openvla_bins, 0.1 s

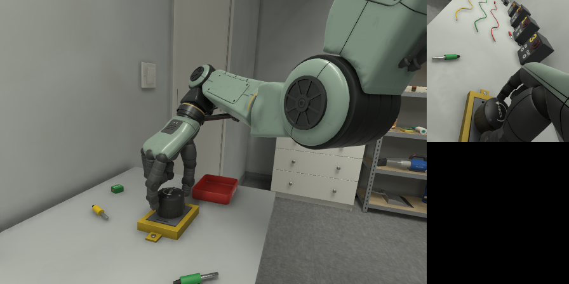R -89 111 533, -6 97 23, -64 14 -76, 42, tips 20 14 149, 20 98 150, 8 53 80, -14 51 71. Camera 296, 6 -97 -23

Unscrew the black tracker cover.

128 128 128 127 138 130 94 128 128 128 128 128 128 128 129 129 128 127 131
